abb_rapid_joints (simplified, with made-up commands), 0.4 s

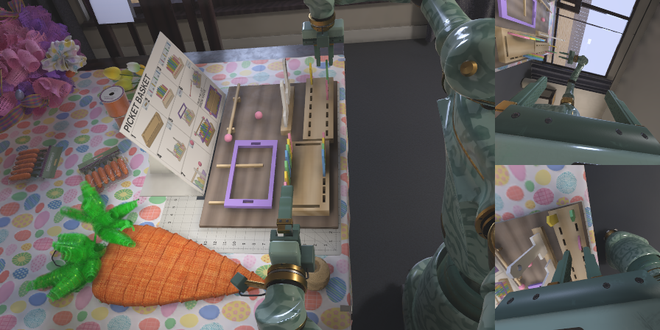R joints 97 87 -70 108 -131 126 -112, 435 -472 162, 0 0 -100, -100 0 0, 24. L joints 93 71 -76 110 -22 60 -11, 484 159 304, 0 -100 0, 1 0 100, 110. Torso joints 195. Base. Camera 390 654 1011, 20 -64 -74, -98 -11 -16
T_ROB_R: MoveAbsJ [96.9,86.5,-70.4,108.3,-131.0,125.6,-112.1], v10, fine, tool0;
T_ROB_R: g_MoveTo 23.5;
T_ROB_L: MoveAbsJ [92.8,70.6,-76.3,110.3,-21.9,59.8,-11.1], v10, fine, tool0;
T_ROB_L: g_MoveTo 110.0;
Set_torso [195.1];
Set_base [0.0,0.0,0.0];

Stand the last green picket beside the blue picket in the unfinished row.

T_ROB_R: MoveAbsJ [94.4,89.1,-71.2,99.3,-130.7,121.2,-121.2], v200, fine, tool0;
